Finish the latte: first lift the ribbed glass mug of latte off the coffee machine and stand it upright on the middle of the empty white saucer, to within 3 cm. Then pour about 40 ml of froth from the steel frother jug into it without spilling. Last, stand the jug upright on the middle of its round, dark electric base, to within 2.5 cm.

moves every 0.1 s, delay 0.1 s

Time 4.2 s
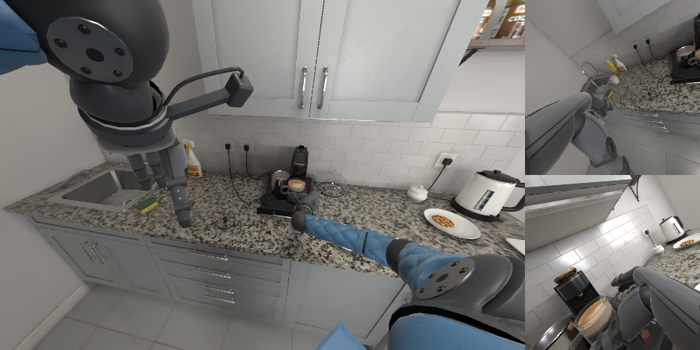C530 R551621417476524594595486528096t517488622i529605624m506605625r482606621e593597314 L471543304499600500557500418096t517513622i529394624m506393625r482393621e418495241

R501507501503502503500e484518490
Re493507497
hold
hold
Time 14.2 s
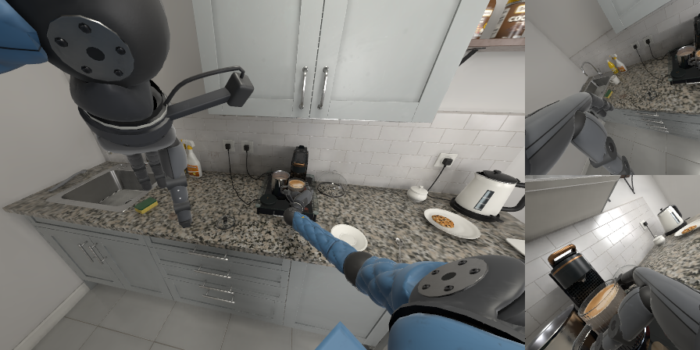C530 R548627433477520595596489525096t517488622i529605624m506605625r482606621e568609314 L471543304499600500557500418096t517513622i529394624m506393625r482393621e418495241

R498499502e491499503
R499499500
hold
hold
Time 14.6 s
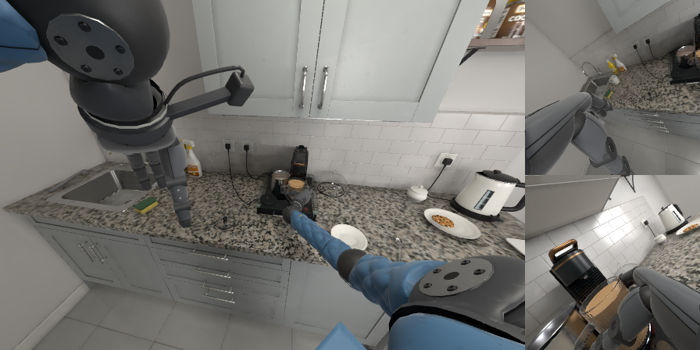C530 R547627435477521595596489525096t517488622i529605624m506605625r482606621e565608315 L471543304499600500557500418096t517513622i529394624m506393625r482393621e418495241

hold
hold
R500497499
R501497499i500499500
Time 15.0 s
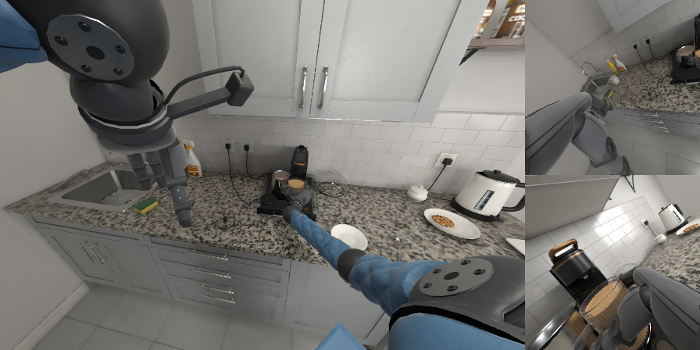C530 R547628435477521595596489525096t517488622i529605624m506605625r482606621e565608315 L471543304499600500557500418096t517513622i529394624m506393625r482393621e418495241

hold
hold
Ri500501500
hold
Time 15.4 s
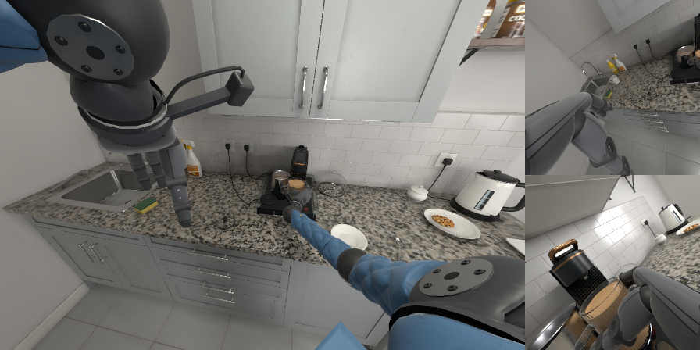C530 R548627436477521595596489525096t517488622i529604624m506605625r482606621e565608315 L471543304499600500557500418096t517513622i529394624m506393625r482393621e418495241

hold
Rt500508502i500496501m500498500r500498500
Rt500511502i500496501m500495500r500495500
Ri500495500m500495500
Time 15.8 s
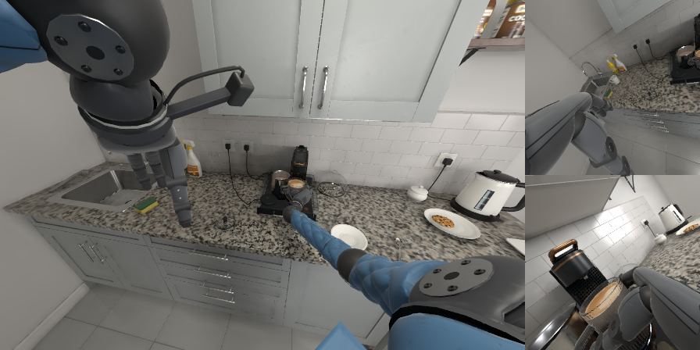C530 R548627435477521595596489525096t517490622i529604624m506605625r482605621e565608315 L471543304499600500557500418096t517513622i529394624m506393625r482393621e418495241

Rt500506500i500495500m500495500r500495500
Rt500499500i500495500m500495500r500495500
Ri499495500m500495500r500495500
Ri500500501m500495500r500495500
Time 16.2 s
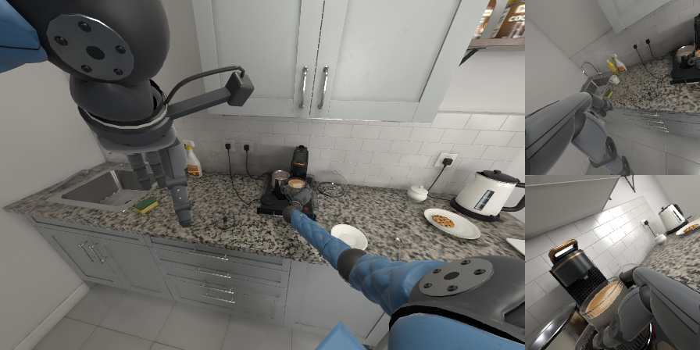C530 R548627435477521595596489525083t517498624i528597625m506598625r483598621e565608315 L471543304500600500557500418096t517513622i529394624m506393625r482393621e418495241

Ri500501500m500495500r500495500
Rm500495500r500495500
Ri500501500m500495500r500495500
Rm500495500r500495500
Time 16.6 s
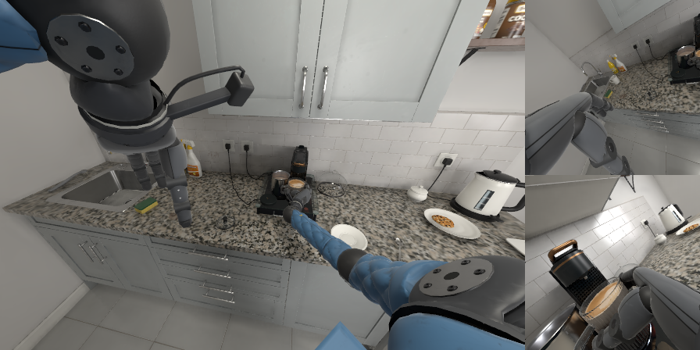C530 R548627436477521595596489525082t517496624i528597625m506592625r483592621e565608315 L471543304499600500557500418096t517513622i529394624m506393625r482393621e418495241

Rt500506501i500496501m500499500r500498500
Rt501524501i499486501m500494499
Rt502540499i498477501m500489499
Rt502545496i498476500m500486499
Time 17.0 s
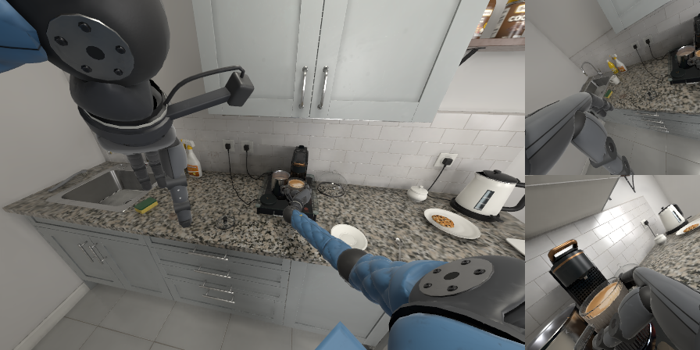C530 R548627435477521595596489525077t517499624i528595625m506590625r484588621e565608315 L471543304499600500557500418096t517513622i529394624m506393625r482393621e418495241

Rt502545494i498476499m500484498r500499500
R500497498500500500500r500493500
hold
Rt503543495
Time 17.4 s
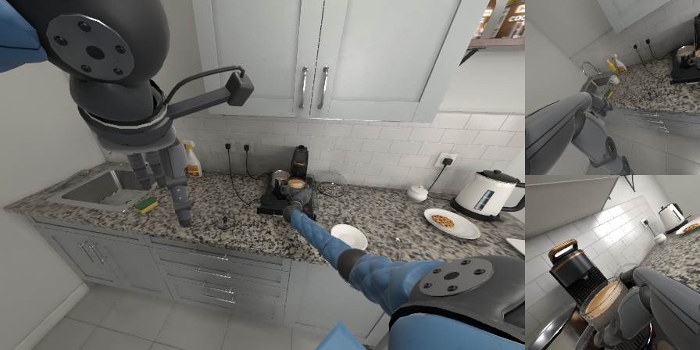C530 R547627435477521595596490525074t516501624i528593625m506590625r484588621e565608315 L471543304500600500557500418096t517513622i529394624m506393625r482393621e418495241

hold
hold
hold
hold
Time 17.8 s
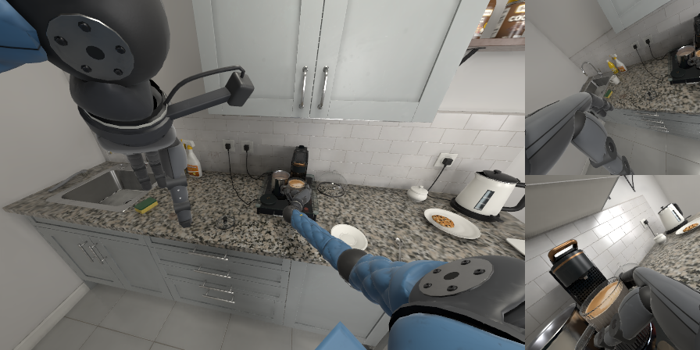C530 R547627435477521595596490525074t516501624i528592625m506590624r484588621e565608315 L471543304499600500557500418096t517513622i529394624m506393625r482393621e418495241

hold
hold
R500497498
R500496498
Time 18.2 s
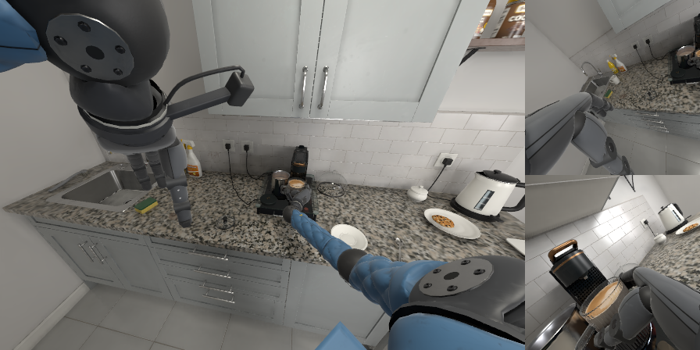C530 R547627435477521595596490525074t516501624i528592625m506590624r484588621e565608315 L471543304499600500557500418096t517513622i529394624m506393625r482393621e418495241

R500494497
R499492495
R499490491t506544495i499478500
R498489486t505545493i498476499m500485498
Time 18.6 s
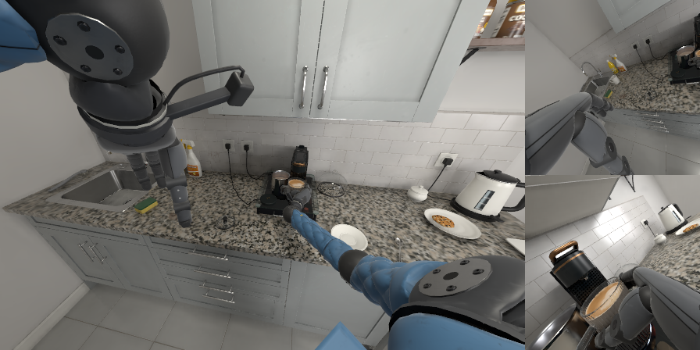C530 R547627435477521595596490525073t514501624i528592625m506590624r484588621e566609314 L471543304499600500557500418096t517513622i529394624m506393625r482393621e418494241

R497488480
R497489476
R497491473
R496493472
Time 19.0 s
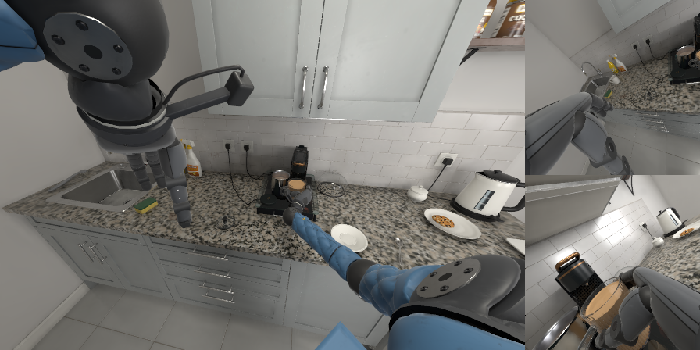C530 R546623427477521595596490525073t513501623i528591625m506590624r484588621e571612309 L471543304499600500557500418096t517513622i529394624m506393625r482393621e418494240

R496494474
R496494479
R497495485
R498495490
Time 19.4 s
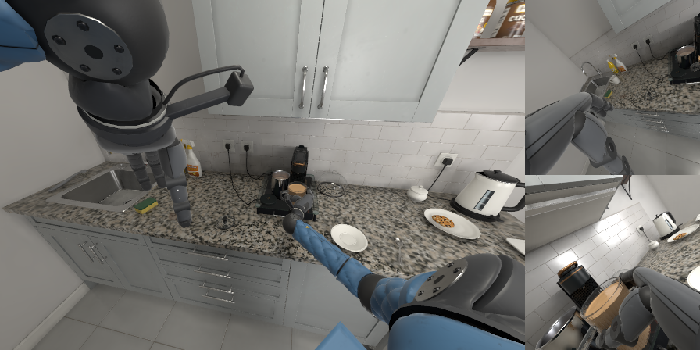C530 R545622416477521595596490525073t513501623i528591625m506590624r484588621e575616302 L471543304500600500557500418096t517513622i529394624m506393625r482393621e418495241

hold
hold
hold
hold
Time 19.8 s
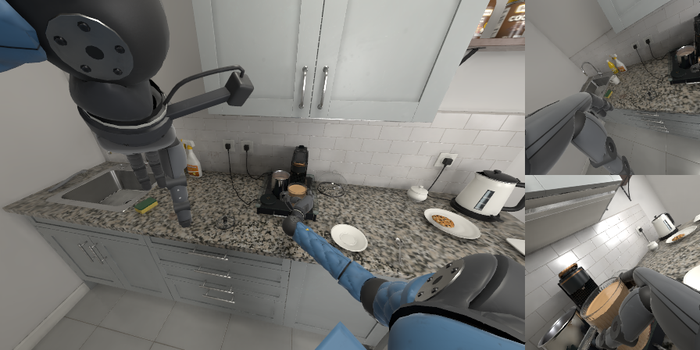C530 R545621414477521595596490525073t513501623i528591625m506590624r484588621e576616300 L471543304499600500557500418096t517513622i529394624m506393625r482393621e418495241

Rt506547493i498475499m500483498
hold
hold
R500497498
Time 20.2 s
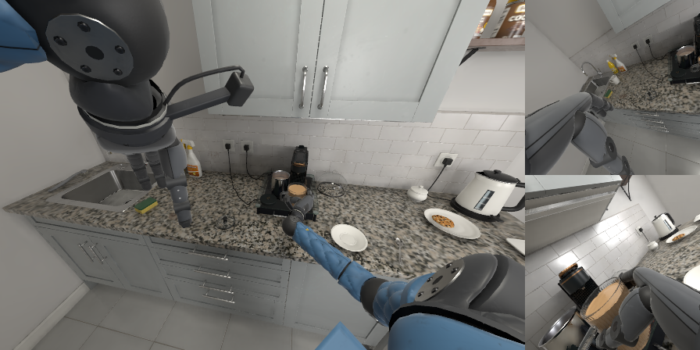C530 R545621414477521595596490525073t513501623i528591625m506590624r484588621e576616300 L471543304499600500557500418096t517513622i529394624m506393625r482393621e418495241

hold
hold
hold
hold
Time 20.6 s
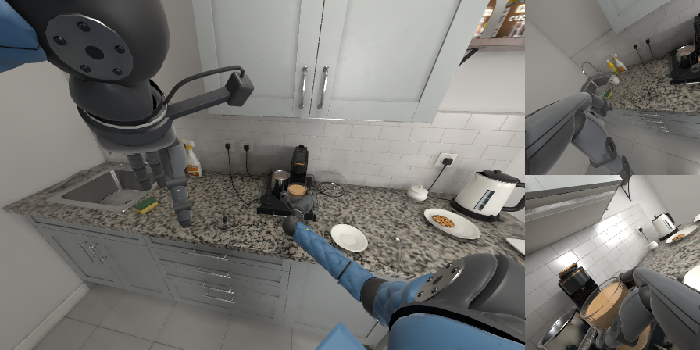C530 R545621414477521595596490525073t513501623i528591625m506590624r484588621e576616300 L471543304499600500557500418096t517513622i529394624m506393625r482393621e418495241

hold
hold
hold
hold
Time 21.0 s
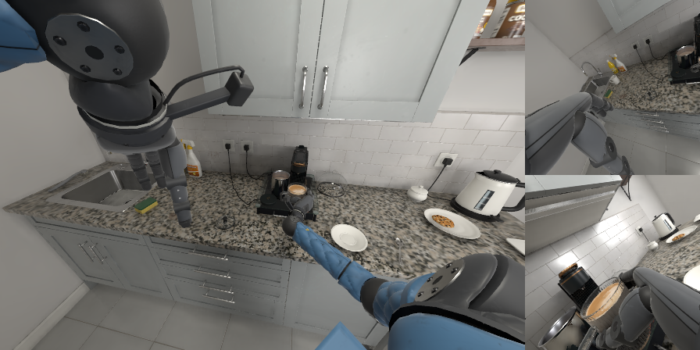C530 R545621414477521595596490525073t513501623i528591625m506590624r484588621e576616300 L471543304499600500557500418096t517513622i529394624m506393625r482393621e418495241

hold
R502497496500501500500
R506497494500502500500
R511497491500503500500
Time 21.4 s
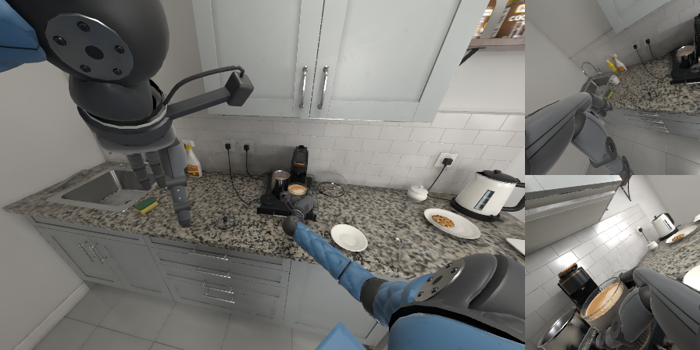C530 R545621414478521595596490525073t513501623i528591625m506590624r484588621e576616300 L471543304499600500557500418096t517513622i529394624m506393625r482393621e418495241

R516496489500504501500e509499495
R522496486500506501500e511499493
R528496483501508500500e512501490
R532497480501509501500e513502487
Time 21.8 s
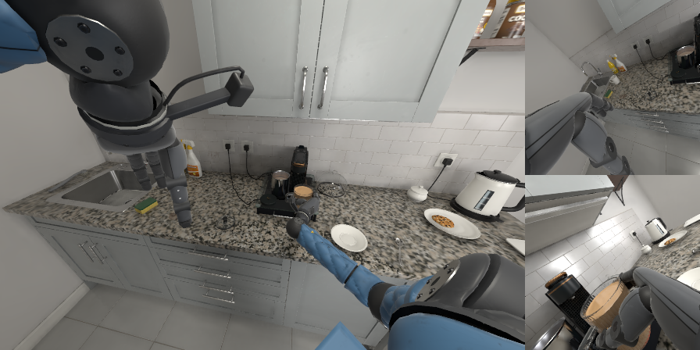C530 R552621410484521596598491518073t513501623i528591625m506590624r484588621e580617297 L471543304499600500557500418096t517513622i529394624m506393625r482393621e418495241

R536497478501510501500e513502485
R537500476500511501500
R538503476500511501500e502508478
R537506477501511500500
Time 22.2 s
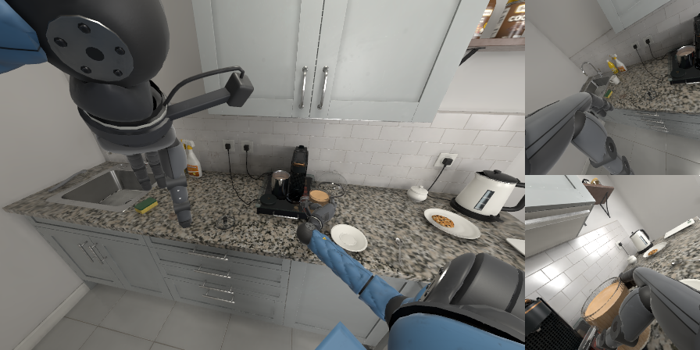C530 R568621401498520598600492503073t513501623i528591625m506590624r484588621e586618289 L471543304499600500557500418096t517513622i529394624m506393625r482393621e418495241

R536508478501511500500
R534511479500510500500
R531513481500508500500e499504484
R527515483500507500500e494506484
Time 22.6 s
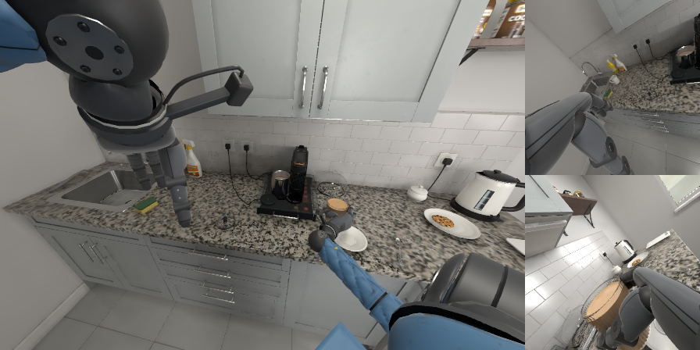C530 R585626392514520597599492488073t513501623i528591625m506590624r484588621e588620280 L471543304500600500557500418096t517513622i529394624m506393625r482393621e418495241

R523514484500506500500
R519513487
R515510490500502500500e498502491
R511508492e493504492
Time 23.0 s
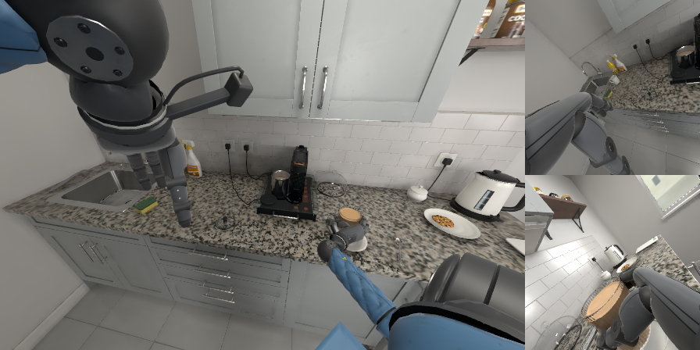C530 R596634386521520596598492480073t513501623i528591625m506590624r484588621e588621274 L471543304499600500557500418096t517513622i529394624m506393625r482393621e418495241

R507505494e494503494
R504502496
R503500497
R501499497
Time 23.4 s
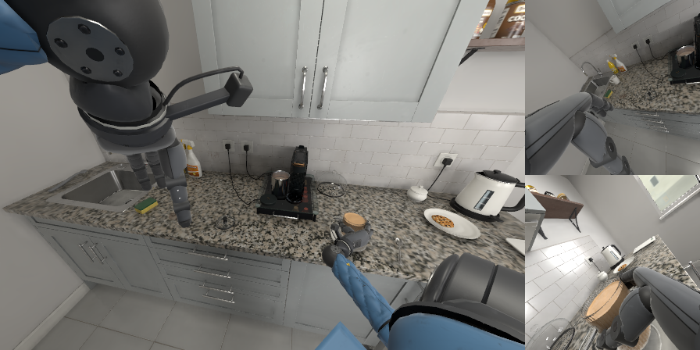C530 R600637384522520595597492479073t513501623i528591625m506590624r484588621e586623271 L470543304499600500557500418096t517513622i529394624m506393625r482393621e418495241

hold
hold
hold
hold
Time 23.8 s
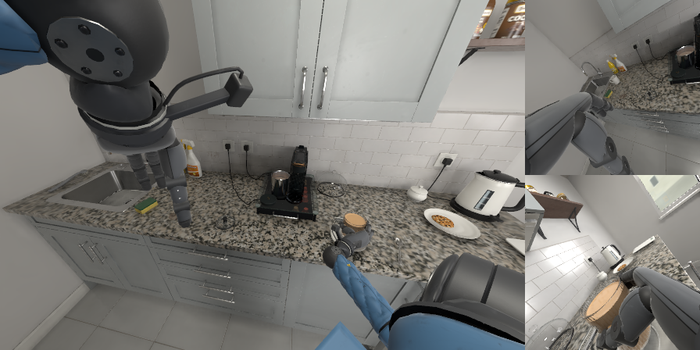C530 R601638384522520595597492479073t513501623i528591625m506590624r484588621e586623270 L470543304499600500557500418096t517513622i529394624m506393625r482393621e418495241

hold
R500499499
R499501499
R499504499e491504501
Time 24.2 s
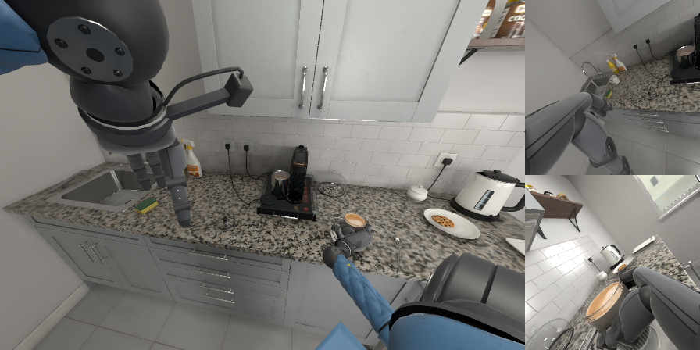C530 R601638384522520595597492479073t513501623i528591625m506590624r484588621e586623271 L471543304499600500557500418096t517513622i529394624m506393625r482393621e418495241

R499507499e484506499
R499507499e481507499
R499506499e480506499
R499504498e481505499
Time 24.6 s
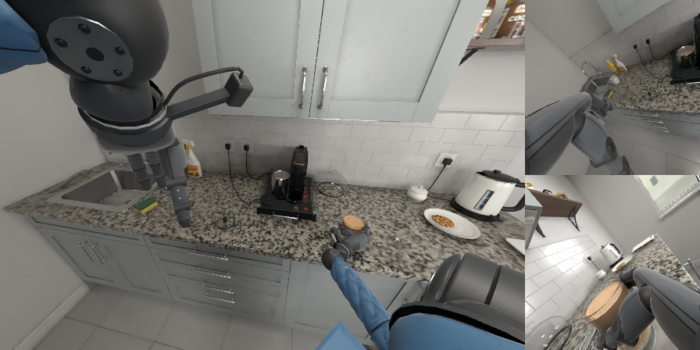C530 R600642384522520595597492479073t513501623i528591625m506590624r484588621e580625270 L470543304499600500557500418096t517513622i529394624m506393625r482393621e418495241

R499503498e484504499
R500502498e488504500
R500500498e492502500
Re495501501
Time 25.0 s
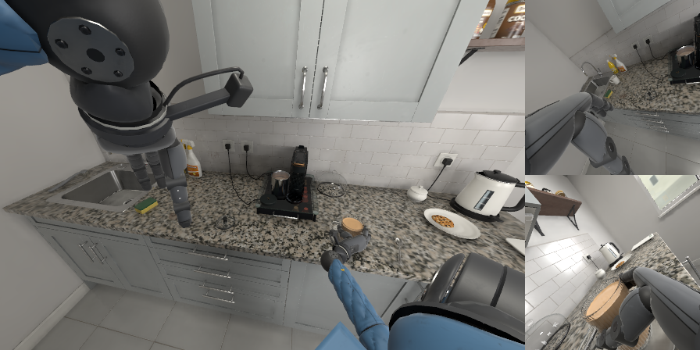C530 R600645384522520595597492479073t513501623i528591625m506590624r484588621e573627269 L471543304499600500557500418096t517513622i529394624m506393625r482393621e418495241

hold
hold
hold
hold
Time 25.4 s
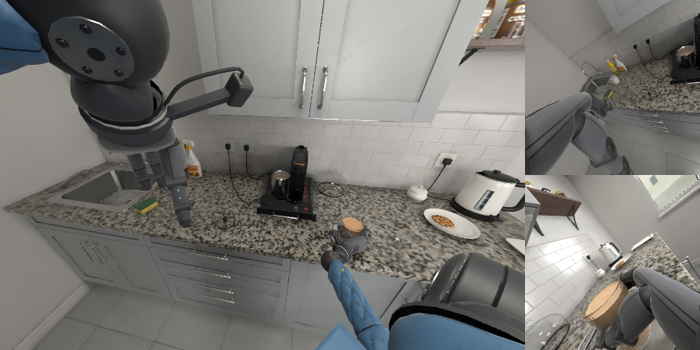C530 R600645384522520595597492479073t514501623i528591625m506590624r484588621e572627269 L471543305499600500557500418096t517513622i529394624m506393625r482393621e418495241

R499498498
hold
hold
hold
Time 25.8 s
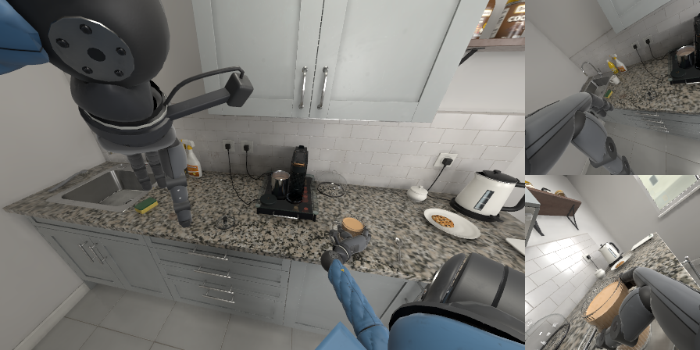C530 R600645384522520595597492479073t514501623i528591625m506590624r484588621e572627269 L471543305499600500557500418096t517513622i529394624m506393625r482393621e418495241

hold
hold
hold
hold
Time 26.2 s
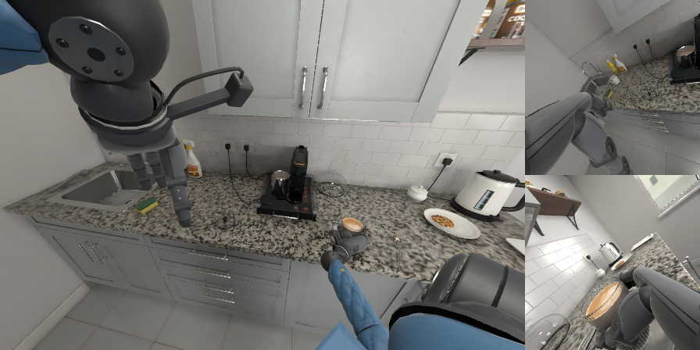C530 R600645384522520595597492479073t514501623i528591625m506590624r484588621e572627269 L471543305499600500557500418096t517513622i529394624m506393625r482393621e418495241

R499499499501500500500t505543495i498477500m500486499r500495500
Rt504523502i499491502m500497501r500503501
R500498498t503497501i500504501m500511501r499511501
Rt503487498i501513498m500517499r499515500
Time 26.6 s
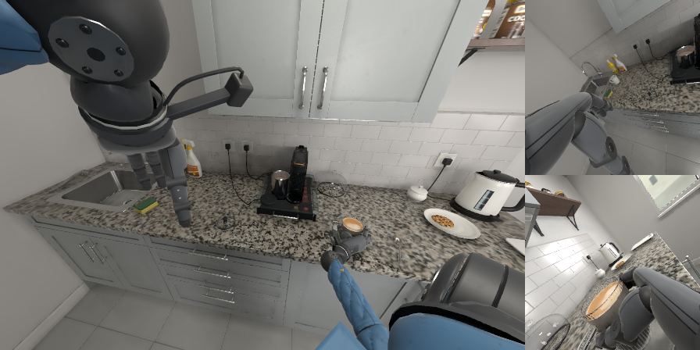C530 R600645384522519596597492479074t514501624i528593625m506590625r484589621e572627269 L471543305499600500557500418096t517513622i529394624m506393625r482393621e418495241

Rt503485497i501512498m500517499
R500498499t502487497i501510497m500508499r499508499
Rt500496499i500503499
Rm500499500
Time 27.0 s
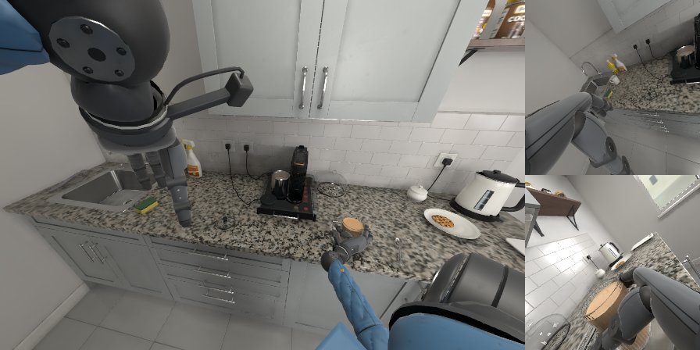C530 R600645384522519596597492479096t517486621i529607623m506608625r482604621e572627269 L471543305499600500557500418096t517513622i529394624m506393625r482393621e418495241

Rt499502501i500499501r500501500
hold
hold
R500497498
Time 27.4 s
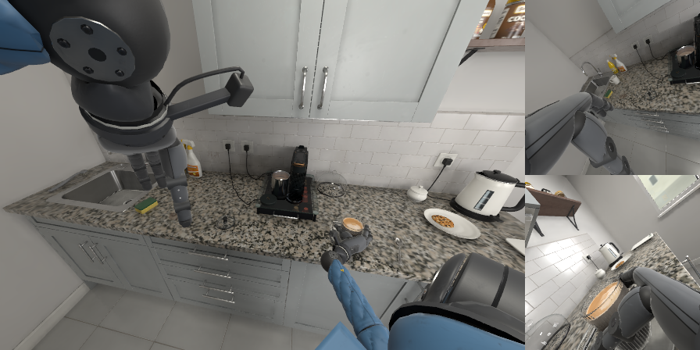C530 R600645384522519596597492479096t517487622i529607623m506607624r482607621e572627269 L471543305499600500557500418096t517513622i529394624m506393625r482393621e418495241

R499497497
R499498496
R498497493
R497495488
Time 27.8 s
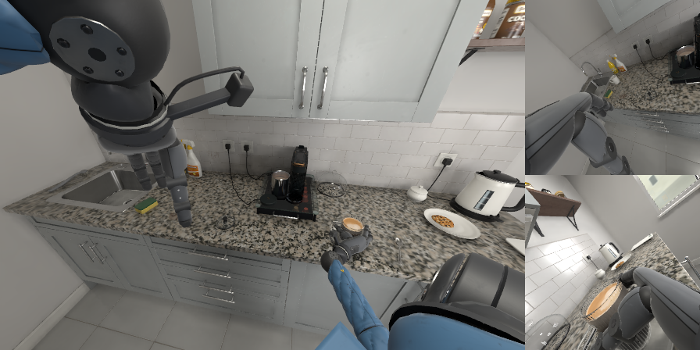C530 R600645384522519596597492479096t517487622i529607623m506607624r482607621e572627269 L471543305499600500557500418096t517513622i529394624m506393625r482393621e418495241

R496494482
R494492476
R492487472498500498500
R489483471495499494500
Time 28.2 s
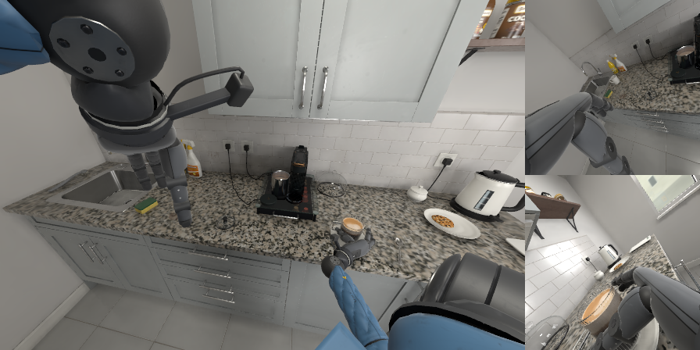C530 R599643377522519596597492479096t517487622i529607623m506607624r482607621e572627261 L471543305499600500557500418096t517513622i529394624m506393625r482393621e418495241

R485479474492498491500e507496476
R482476480489496487500e520494485
R480476488486495484500e532491497
R476478498483493482500e532491509
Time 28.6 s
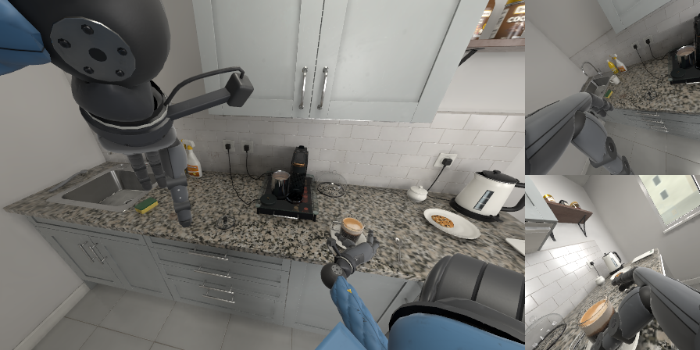C530 R592635366522528593596477484096t517487622i529607623m506607624r482607621e575626251 L471543305500600500557500418096t517513622i529394624m506393625r482393621e418495242

R474481507481491481500e522494515
R472485514480489480500e513498520
R470489520481487481500e509499524
R469493525483485481500e508498529
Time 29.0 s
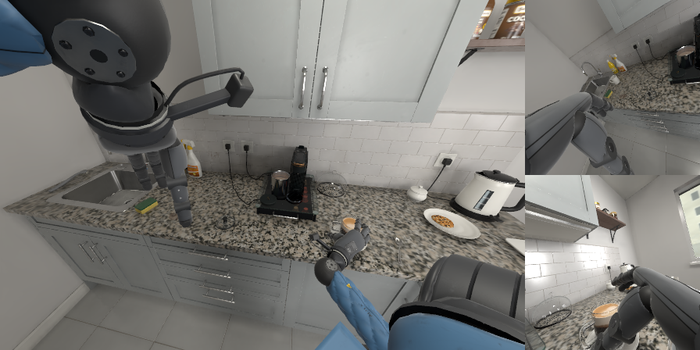C530 R581628368522548585586449507096t517487622i529607623m506607624r482607621e585623256 L471543305499600500557500418096t517513622i529394624m506393625r482393621e418495242

R469495528484485481500e508496533
R470497529484485480500
R470497529486484479500
R471498529487484479500
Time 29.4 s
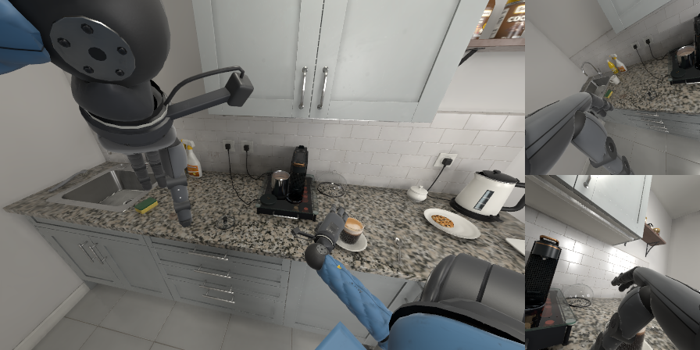C530 R567626380520562575562432539096t517487622i529607623m506607624r482607621e588622271 L471543305499600500557500418096t517513622i529394624m506393625r482393621e418495241

R472498527488485478500e505489537
R472499526489485477500
R472499524490485477500
R472499521491485476500
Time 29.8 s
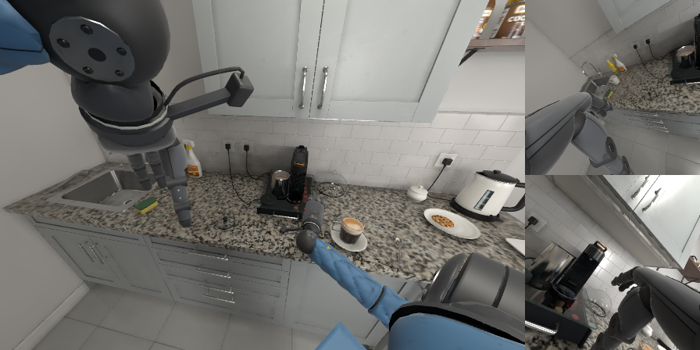C530 R555627393527568568525427563096t517487622i529607623m506607624r482607621e590617286 L471543305499600500557500418096t517513622i529394624m506393625r482393621e418495241

R472498519493486475500
R473498518494487475500
R472499516494487475500
R472500515495487474500e491487527
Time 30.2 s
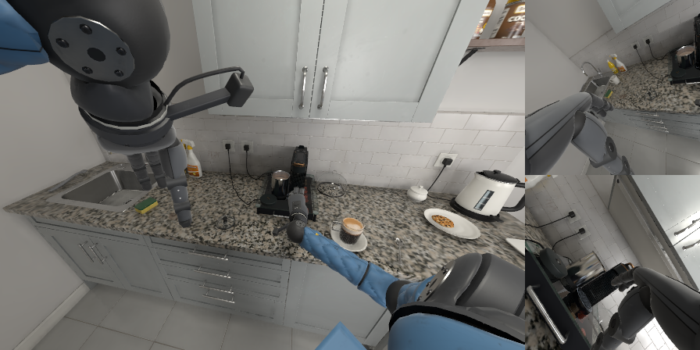C530 R543627402538563567483433573096t517487622i529607623m506607624r482607621e587613299 L471543304499600500557500418096t517513622i529394624m506393625r482393621e418495241

R472500515495487474500
R472499515496488474500
R472500516496488474500
R473500519496488474500
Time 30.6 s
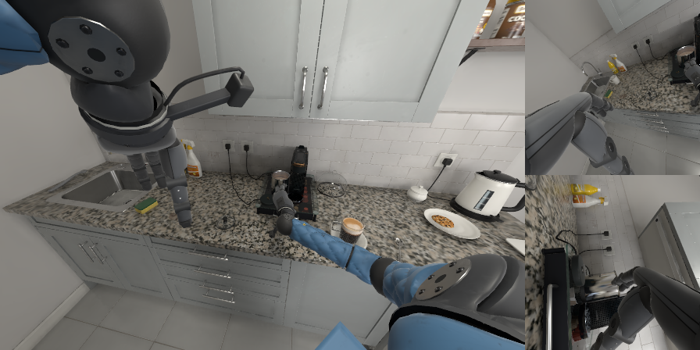C530 R531627410549550571446454570096t517487622i529607623m506607624r482607621e582608310 L471543304499600500557500418096t517513622i529394624m506393625r482393621e418495241

R477500523496488474500
R481501527495488475500
R486501528495489477500
R492500526496492481500
